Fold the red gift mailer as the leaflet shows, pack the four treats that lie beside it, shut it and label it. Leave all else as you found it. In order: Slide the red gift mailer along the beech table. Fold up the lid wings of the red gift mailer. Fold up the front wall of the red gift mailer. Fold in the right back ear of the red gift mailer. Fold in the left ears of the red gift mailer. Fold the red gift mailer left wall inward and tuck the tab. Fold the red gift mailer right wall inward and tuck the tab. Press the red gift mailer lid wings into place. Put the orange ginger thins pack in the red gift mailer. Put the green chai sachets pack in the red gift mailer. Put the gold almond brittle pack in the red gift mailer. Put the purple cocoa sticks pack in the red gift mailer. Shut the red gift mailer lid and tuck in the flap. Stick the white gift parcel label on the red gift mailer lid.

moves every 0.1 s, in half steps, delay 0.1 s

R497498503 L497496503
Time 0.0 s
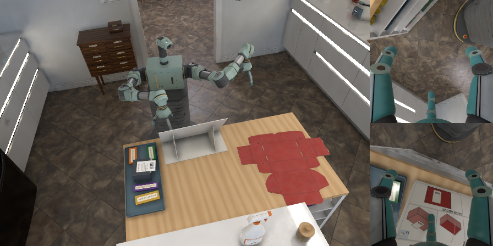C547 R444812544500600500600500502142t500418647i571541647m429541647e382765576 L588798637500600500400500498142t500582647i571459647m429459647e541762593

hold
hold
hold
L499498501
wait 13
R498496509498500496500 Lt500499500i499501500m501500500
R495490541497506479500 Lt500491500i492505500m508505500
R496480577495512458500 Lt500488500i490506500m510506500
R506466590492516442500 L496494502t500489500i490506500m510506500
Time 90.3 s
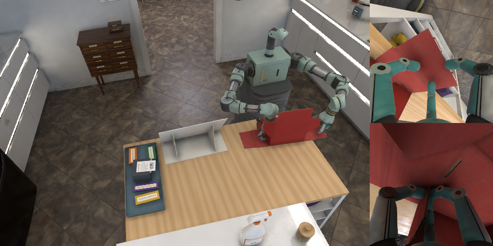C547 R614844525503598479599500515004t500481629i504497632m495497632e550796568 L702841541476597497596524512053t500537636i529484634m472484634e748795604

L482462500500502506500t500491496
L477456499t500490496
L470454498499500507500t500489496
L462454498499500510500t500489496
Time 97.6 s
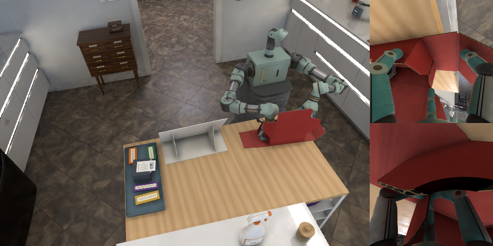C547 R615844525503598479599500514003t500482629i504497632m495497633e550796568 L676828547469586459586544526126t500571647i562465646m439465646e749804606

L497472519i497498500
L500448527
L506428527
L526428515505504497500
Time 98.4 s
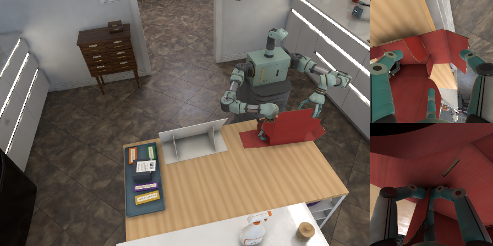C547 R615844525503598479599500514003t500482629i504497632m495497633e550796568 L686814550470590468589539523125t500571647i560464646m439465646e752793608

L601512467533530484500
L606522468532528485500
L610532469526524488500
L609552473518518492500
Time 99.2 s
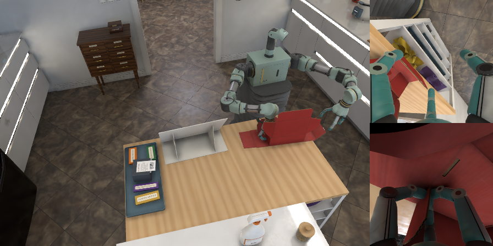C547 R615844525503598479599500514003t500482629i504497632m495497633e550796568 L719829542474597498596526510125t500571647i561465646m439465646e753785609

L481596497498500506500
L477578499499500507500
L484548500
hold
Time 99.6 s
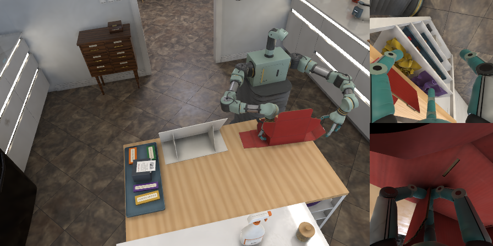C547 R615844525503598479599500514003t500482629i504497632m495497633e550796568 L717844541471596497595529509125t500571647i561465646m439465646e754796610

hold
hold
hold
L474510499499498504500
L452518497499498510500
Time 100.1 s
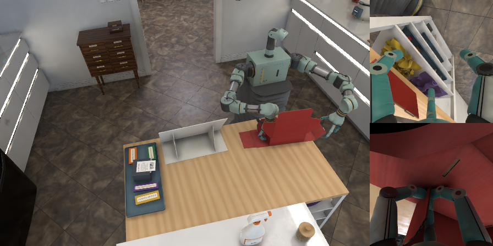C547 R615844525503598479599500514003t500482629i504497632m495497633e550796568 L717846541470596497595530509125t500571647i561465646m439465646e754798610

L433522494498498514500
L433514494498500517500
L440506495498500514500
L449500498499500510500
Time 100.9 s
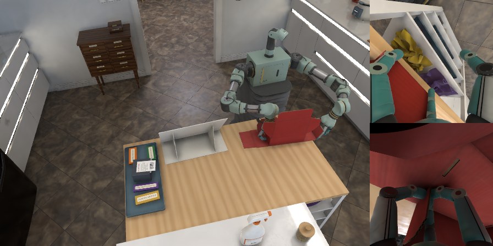C547 R615844525503598479599500514003t500482629i504497632m495497633e550796568 L701847540460592496591540510125t500571647i561466646m439465646e750804607

L489452504500500494500m499499500
L486452507
L488464505501500496500i501498500
R496526502 L490478505i502497500
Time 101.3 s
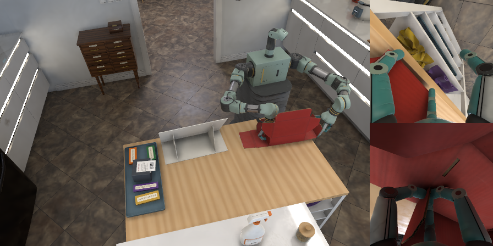C547 R615844525503598479599500514003t500481629i504497632m495497633e550796568 L700840540462592495592538510124t500571647i560467647m438467647e750799606

Li502496500m500497500
Li502495500m501496500
hold
Li503495499m501495500
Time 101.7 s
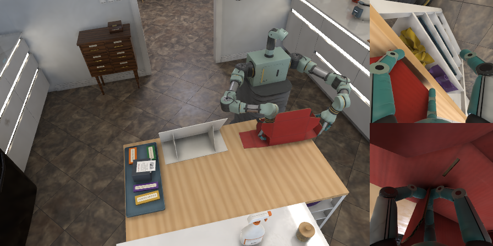C547 R615844525503598479599500514004t500481629i504497632m495497633e550796568 L700838541463593496592537510124t500571647i560467648m438467647e749797606

Li503494499m501495500
L490490502i503494498
L483476507500502497500
L474460517i503494498m502495500
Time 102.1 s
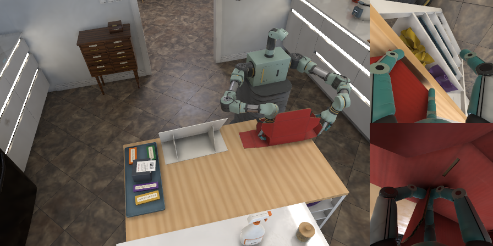C547 R615844525503598479599500514004t500481629i504497632m495497633e550796568 L700837541463593496592537510125t500571647i560466647m438466647e750797606

Re503516500 L466454529e497484497
L456454547499500499500i503494498e507496507
L449460567493498499500m502494499
L448472571486492498500i502498499m502495499
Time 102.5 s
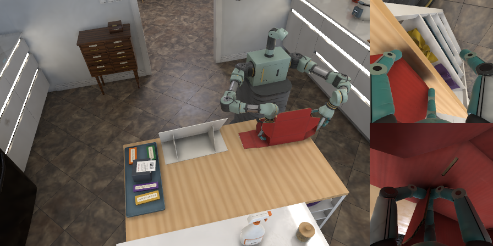C547 R614844525503598479599500515003t500482629i504497632m495497633e550796568 L695830546464593495593536510127t500571647i562461646m439465647e750795606

L454482558482488500500i499503501
L458492538479484500500i498504501
L462496525479482503500m501497500
L462500519476482500500m501498500
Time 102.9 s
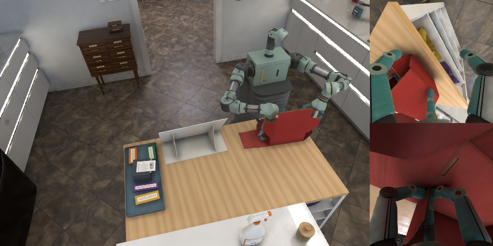C547 R614844525503598479599500514003t500482629i504497632m495497633e550796568 L688827555466592482592537514127t500571647i562463646m439463646e754798610

L461502514473482500500
L458504511473478497500i500501500m502499500
L458506511479472500500m502500500
L463504497486474501500
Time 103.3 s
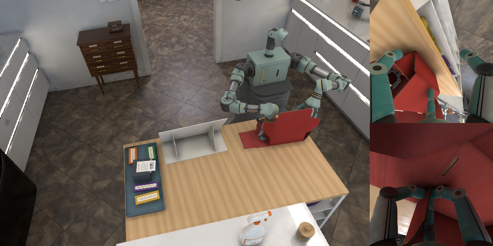C547 R614844525503598479599500514003t500482629i504497632m495497633e550796568 L682828556470588464590539519127t500571647i561464646m439462646e755802611

L471502472495482503500m502500501
L481498449500494506500m502500501
L489498434502502507500m501500501
L492498442502504507500m501501501
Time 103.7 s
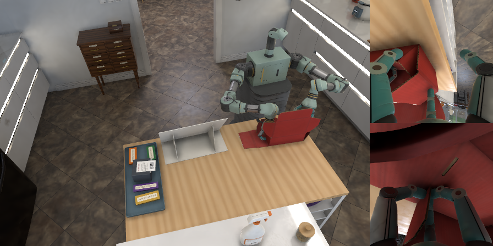C547 R614844525503598479599500514003t500482629i504497632m495497633e550796568 L677828552471586458587542526126t500571647i563466646m439463646e751803608

L495500463502504504500i498499501
Li497498501
Lm501501500
L498500496i494497501
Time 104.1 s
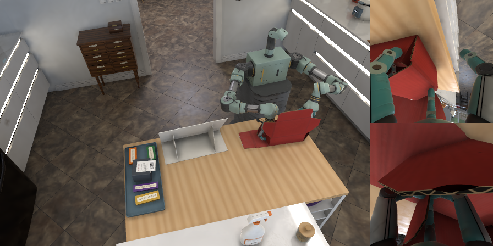C547 R614844525503598479599500514003t500482629i504497632m495497633e550796568 L677828546468585459586544524127t500571647i565466646m439464647e749804606

hold
Lt500496500i495497501m503502500
L494498498501500499500t500488500i497498501m510506500
L490496496499504499500m511506500
L486496498497506500500t500492500m512506501
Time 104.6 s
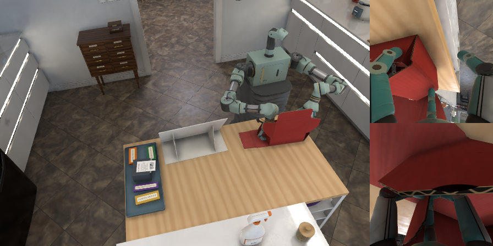C547 R614844525503598479599500514003t500482629i504497632m495497633e550796568 L677827546468585459587544524121t500563647i565466646m441467646e749804606

L482496500494508500500t500496500i497498501m513506501
L480496501494508500500m513506501
L479496503496508499500t500497500
L480496504498506496500t500496500i498498500m511505500
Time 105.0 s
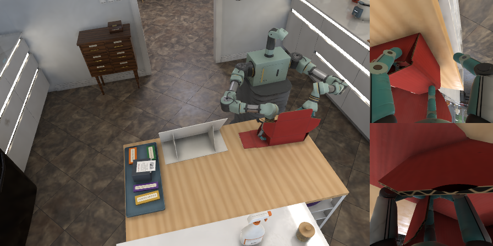C547 R614844525503598479599500514003t500482629i504497632m495497633e550796568 L674827546466584458587545519111t500557647i565465647m449472647e748805606

L479496506500506494500t500496500m511505500
L479494506499506492500t500496500m511505500
L479494506499506489500t500496500m511505498
L478494504496506486500t500496500m511505495
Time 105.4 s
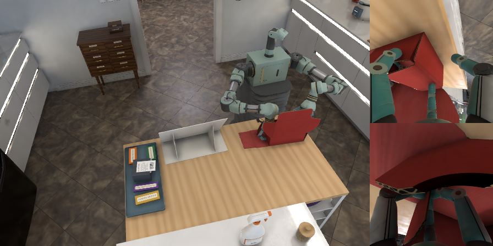C547 R614844525503598479599500514003t500482629i504497632m495497633e550796568 L671826546467584457589543515103t500553647i564464646m455475647e747803604

L475494504496508486500t500496500m511505493
L475494504496508486500t500497500
L476494503499508486500t500497500m507503494
L475494502499508486500t500496500m506502494
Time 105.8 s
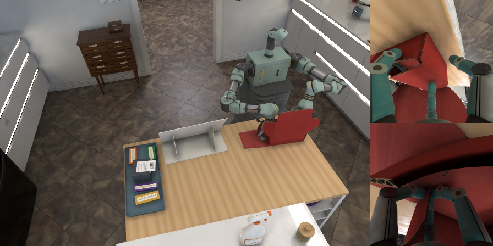C547 R614844525503598479599500514003t500482629i504497632m495497633e550796568 L668825547472586457593536511092t500548647i564464646m465481640e743800602

L473494500500510484500t500490493
L473496500503512484500t500488490
L473498500506512484500t500491492i497501501m503501499
L476502500512510484500t500495502i486507502m509504496
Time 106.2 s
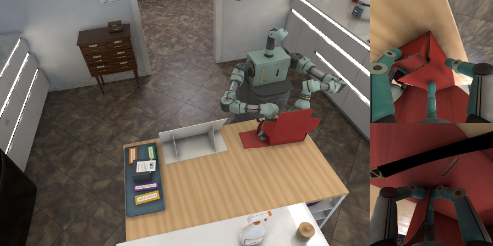C547 R614844525503598479599500514003t500482629i504497632m495497633e550796568 L664824547477588459596528505080t500537639i564464646m470483634e739795598

L480506498517506483500t500492505i472516502m517509492
L486508498522502484500t500482500i458523497m523513486
L494512500525498484500t500479495i465521496m518511489
L496514502525496484500t500477487i473517492m513508493
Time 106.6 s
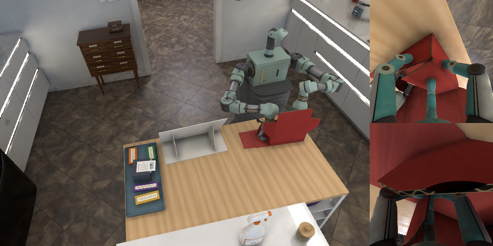C547 R614844525503598479599500514003t500482629i504497632m495497633e550796568 L662825548484594469598518504047t500531643i542475649m488493625e733789595

L496516502524496481500t500477477i475519491m504503504
L496518502521494479500t500480476i476521491m498501509
L496516502516496479500t500488484i485517495m491498511
L496512502509496484500t500494492i496509498m488496512
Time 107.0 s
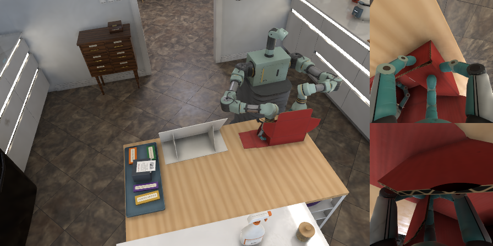C547 R614844525503598479599500514003t500482629i504497632m495497633e550796568 L663827549494598482599507508033t500525634i538480646m495498622e727784592

Lt500498497i504502500m488495511
Lt500500499i509495501m488493511
Lt500502500i510491501
Lt500503502i504491501m496497502
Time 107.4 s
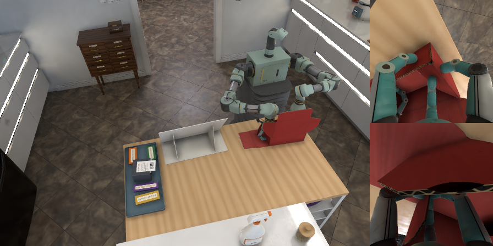C547 R614844525503598479599500514003t500482629i504497632m495497633e550796568 L662828549500599484600502509043t500527632i543481646m488493630e723782591

Lt500503502i502494501m498498501
Lt500496500i495500500m504502501
Lt500494498i495503499
L499502499503498500500t500495498i495503499m503502500
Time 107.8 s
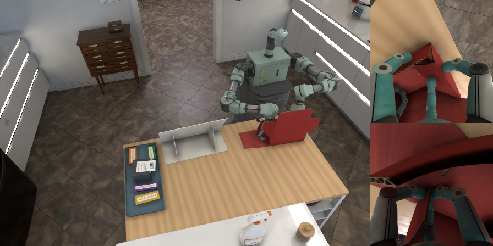C547 R614844525503598479599500514003t500482629i504497632m495497633e550796568 L662828549500599484600502509050t500529633i546475647m486492631e723782591

L495506503511496499500t500501500i499500500m500500498
L492510506524494500500t500503501i502499500m498499498
L492518506534494501500t500503502i502499501
L496524502537496503500
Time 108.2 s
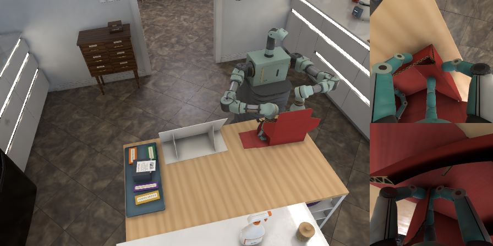C547 R614844525503598479599500514003t500482629i504497632m495497633e550796568 L662829549500600492599500512051t500531634i546475647m486492629e721781590

L499530499534498504500
L503534500531500504500i498501500m498500502
L504540501524500503500i496502500
L506544502t500497499i494503500m495501506
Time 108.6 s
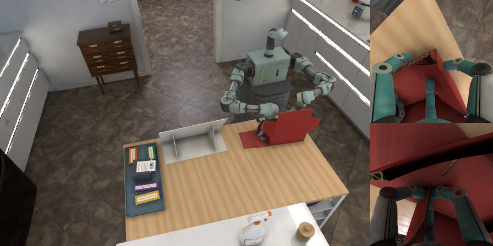C547 R614844525503598479599500514003t500482629i504497632m495497633e550796568 L661832550499599511599500512052t500533635i547475647m489490625e716782588

L506540502508500499500i494503500m493501509
Li494503500m492500511
Lt500496499i494503499m490501512
Li494503499m488502514
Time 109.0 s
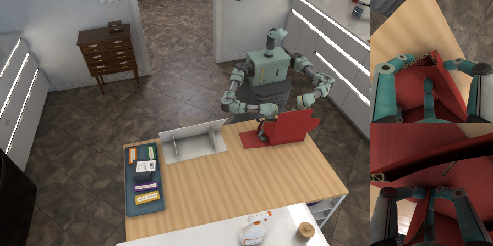C547 R614844525503598479599500514003t500482629i504497632m495497633e550796568 L661834550499599515599500512048t500534635i542478647m492488622e714783588

Lt500495500i494503499m486502515
Lt500494499i494503499m485503516
L509528502t500498499i498499500m492505513
L511534499504498501500t500495498i492503499m491503509
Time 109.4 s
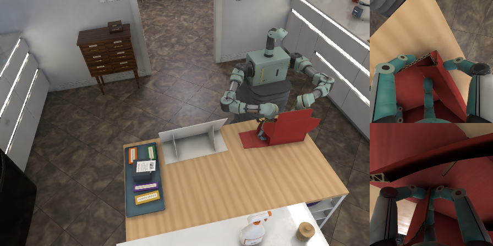C547 R614844525503598479599500514003t500482629i504497632m495497633e550796568 L661834550499599515599500512047t500534635i541478647m492488623e713783588

L516538500503498500500t500488494i477511494m499507504
L517538505497498500500t500481490i464519486m506511499
L519536509489500498500t500479490i461521483m508513499
L519532512484500497500t500481491i462520484
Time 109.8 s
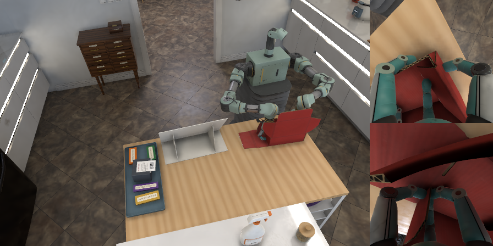C547 R614844525503598479599500514003t500482629i504497632m495497633e550796568 L661835550498599514599500512044t500531631i538480646m495485620e714784588

L519530512481498497500t500483493
L519530514481498497500m503516502
L521530516477498499500
L521530519473498497500
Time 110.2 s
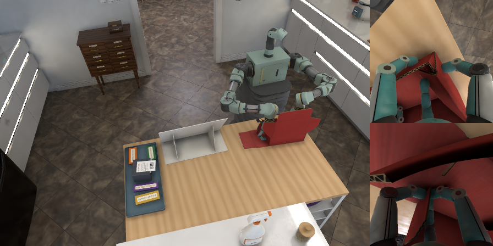C547 R614844525503598479599500514003t500482629i504497632m495497633e550796568 L662836551500600504599500511041t500529631i534482645m497484619e719785589

L524532518469496496500
L525532520466496494500t500483491i468518483m507519501
L525534517468496493500
L524534516476496494500
